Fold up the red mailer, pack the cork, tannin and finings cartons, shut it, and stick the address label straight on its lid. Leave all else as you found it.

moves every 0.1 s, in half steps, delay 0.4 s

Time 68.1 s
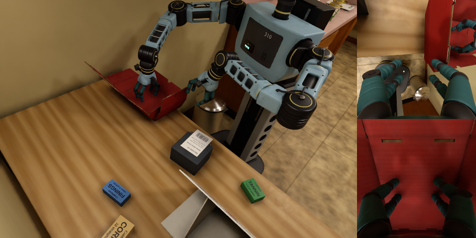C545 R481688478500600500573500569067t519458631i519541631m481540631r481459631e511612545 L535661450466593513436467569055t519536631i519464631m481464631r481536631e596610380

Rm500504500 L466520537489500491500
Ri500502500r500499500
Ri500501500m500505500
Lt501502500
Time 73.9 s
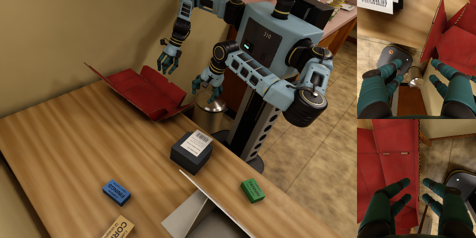C545 R501668503473593475568537563023t519480631i519520631m481520631r481480631e532604590 L542650440486598515415480549056t519536631i519464631m481464631r481536631e602605376

R501504498
hold
hold
hold
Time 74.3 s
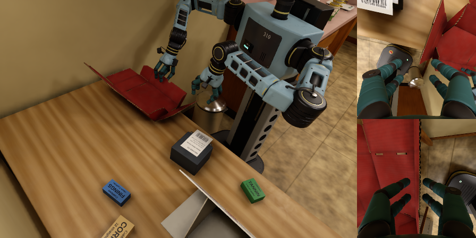C545 R498678500473593475568537563023t519480631i519520631m481520631r481480631e529607587 L541651439486598515415480549056t519536631i519464631m481464631r481536631e601605376

hold
hold
R502498501
hold
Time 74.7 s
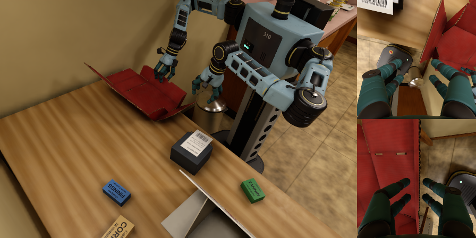C545 R498678500473593475568537563023t519480631i519520631m481520631r481480631e528607586 L542651440486598515415480549056t519536631i519464631m481464631r481536631e602605376

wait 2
Rt500505500i500496500m500496500r500505500
hold
Rt500505500i500496500m500496500
Rt500505500i500496500m500496500r500505500
Rt500505500i500496500m500496500r500505500
Rt500505500i500496500m500496500r500505500
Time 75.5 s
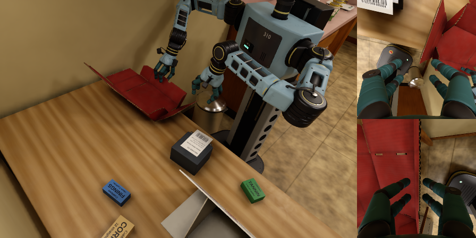C545 R498678500473593475568537563022t519481631i519519631m481520631r481481631e528607586 L542651440486598515415480549056t519536631i519464631m481464631r481536631e602605376

Rt500505500i500496500m500496500r500505500
Rt500505500i500496500m500496500r500505500
Rt500505500i500496500m500496500r500505500
Ri500496500m500496500r500505500
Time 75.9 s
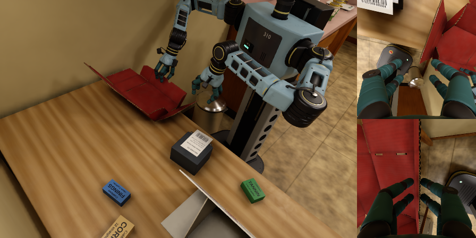C545 R498678500473593475568537563010t519488631i519514631m481514631r481487631e528607586 L542651440486598515415480549056t519536631i519464631m481464631r481536631e602605376

Rt500505497i500493497m500493497r500506497
Rt499513492i500479489m500480489r500519489
Rt499521486i500468479m500468479r500530478
Rt500522486i500467477m500467477r500531477
